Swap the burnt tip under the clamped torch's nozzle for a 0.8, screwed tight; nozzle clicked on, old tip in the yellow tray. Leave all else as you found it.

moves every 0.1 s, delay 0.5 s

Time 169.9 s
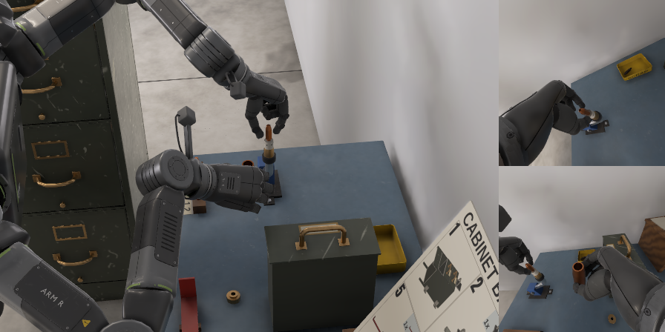C539 R494734534513570571598500482020t515529624i521564626m504564625r488559622l472561610e452727430 L504739577500600500410500457009t515470624i515436625m507456574r490460566l479461560e435678631

L498499500500442500500e511506452
L499498500500451500500e508508459
L499497500500470499500
L498500501
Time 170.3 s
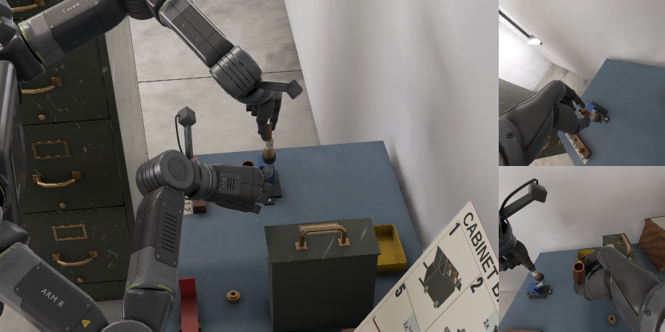C539 R494734534513570571598500482020t515529624i521564626m505564625r488559622l472561610e451727430 L505738577501600500471500404009t515470624i515436625m507456574r490460566l479461560e445678611

hold
hold
hold
L499499501499501500500t500496500i501505500
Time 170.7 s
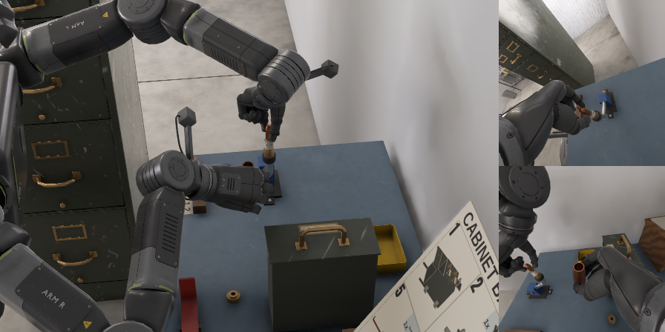C539 R494734533513570571598500482020t515529624i521564626m505564625r488559622l472561610e452727430 L504738577500600500546500411009t515470624i515436625m507456574r490460566l479461560e449681593

Rt503515496i499489497m500495498 L499499501500502500500
L498499501500504500500t500496500i501505500
L498499501500507500500t500496500i500505500
L499499501500513500500t500496500i499500500
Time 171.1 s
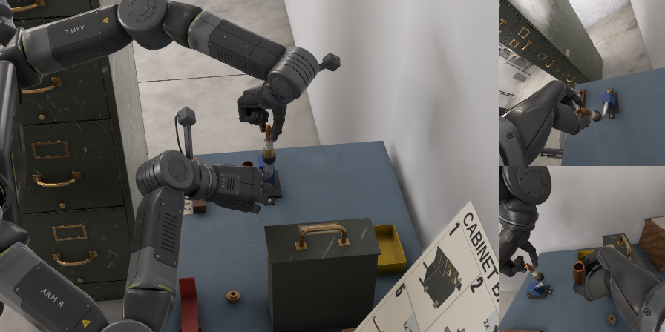C539 R494734534513570571598500482020t514529624i521564626m505564625r488559622l472561610e451727430 L504738577501600500556500417009t515470624i515436625m507456574r490460566l479461560e450681591

L499499500500520500500t500496500
L499499500500532500500t500497499i501506498
L498499501500544500500t500493497i502513496m500500497r500500497l500500498
L498499502500554500500t501490496i503517494l501500497
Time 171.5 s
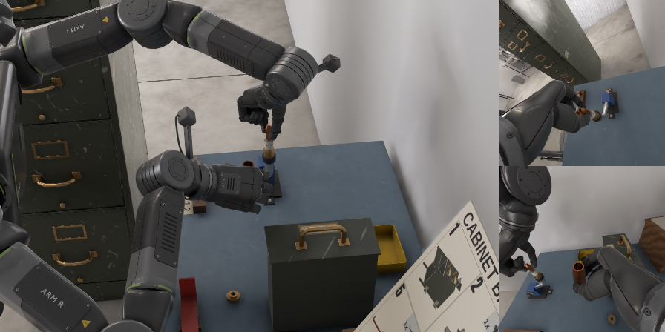C539 R494734533513570571598500482020t515529624i521564626m504564625r488559622l472561610e451727430 L504738577500600500553500415003t515466624i516440626m507456574r490460566l479461560e449681591

L499499501500559500500i503515495m500500497r500500497
L499499500500562500500t501489496m500500497r500500497l501499497e479485545
L499499499500563500500t501488496m500500497r500500497
L499499500500563500500m500500497r500500497l500500498e474496551
